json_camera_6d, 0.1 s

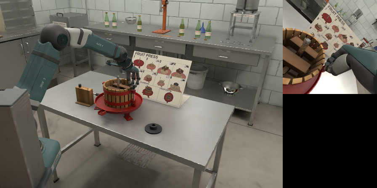R -48 -49 1312, 1 91 42, 59 -35 73, 3, tips 15 37 124, 21 49 124, 5 61 125. Base. Camera 716, 1 -90 -44
{"arm": {"position": [-0.048, -0.049, 1.312], "rotation": [-0.809, -0.238, 0.537, 0.588, -0.350, 0.730], "gripper": 0.003, "thumb": [0.015, 0.037, 0.124], "index": [0.021, 0.049, 0.124], "middle": [0.005, 0.061, 0.125]}, "base": [0.000, 0.000, 0.000]}

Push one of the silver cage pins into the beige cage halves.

{"arm": {"position": [-0.049, -0.044, 1.314], "rotation": [-0.809, -0.239, 0.537, 0.588, -0.348, 0.730], "gripper": 0.000, "thumb": [0.016, 0.051, 0.119], "index": [0.021, 0.048, 0.123], "middle": [0.005, 0.048, 0.120]}, "base": [0.000, 0.000, 0.001]}
